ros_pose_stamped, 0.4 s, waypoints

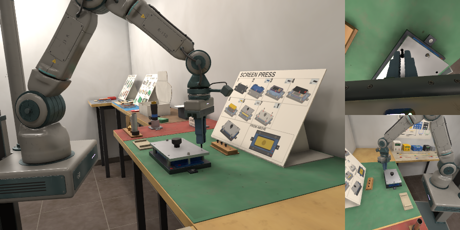R 547 -80 78, 0 0 -100, -53 -85 0, 7. Base. Camera 431 -882 283, 4 99 -16, 100 -5 -6
pose: {position: {x: 0.5466, y: -0.0800, z: 0.0785}, orientation: {x: 0.961, y: -0.278, z: -0.001, w: 0.001}}
gripper: {position: 0.0073}
base: {forward: 0.0000, left: 0.0000, turn_left: 0.000}

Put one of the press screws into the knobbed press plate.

pose: {position: {x: 0.5463, y: -0.0802, z: 0.0746}, orientation: {x: 0.960, y: -0.280, z: -0.001, w: 0.001}}
gripper: {position: 0.0000}
base: {forward: 0.0006, left: 0.0000, turn_left: -0.001}
